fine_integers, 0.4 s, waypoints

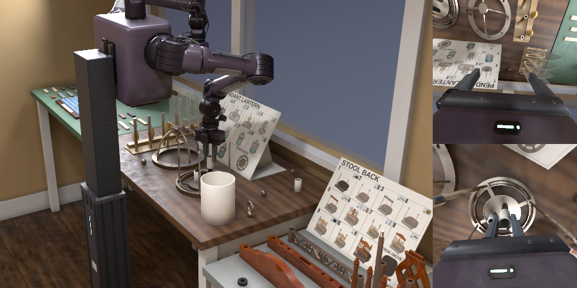R 325 -36 110, 1 0 -100, 47 -88 0, 25. L 496 336 368, 0 0 -100, 0 100 0, 110. Base. Camera -725 -1724 990, 50 78 -38, 84 -54 0
32535,-3582,10962,-30468,-7550,-97,2535,49555,33584,36838,3,-31403,1,11000,0,0,0

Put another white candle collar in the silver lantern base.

32574,-3645,7529,-30494,-7345,-53,44,49669,33615,36760,6,-31410,-9,11000,25,-31,-2
